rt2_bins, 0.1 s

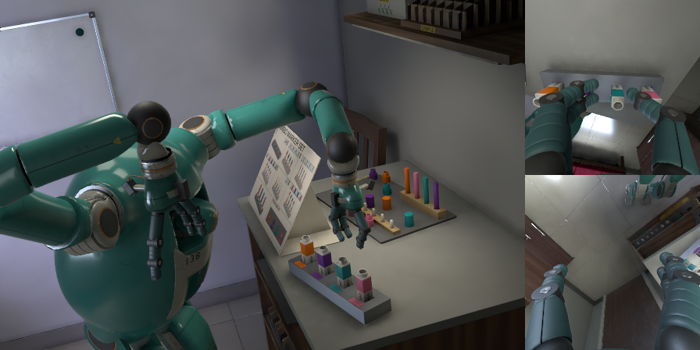R 307 -315 346, 0 0 -100, 0 100 0, 126, tips 0 -75 146, 12 74 147, -12 74 147. L 497 118 140, 1 2 -100, 80 -61 -1, 39, tips 0 29 145, 12 -27 146, -12 -27 146. Base. Camera 861 -1082 832, -40 84 -37, 92 37 -14

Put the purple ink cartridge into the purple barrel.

0 128 128 128 128 128 128 0 128 128 128 128 128 128 128 128 128 134 145 130 130 126 127 176 128 128 128 128 128 128 128 128 128 128 128 128
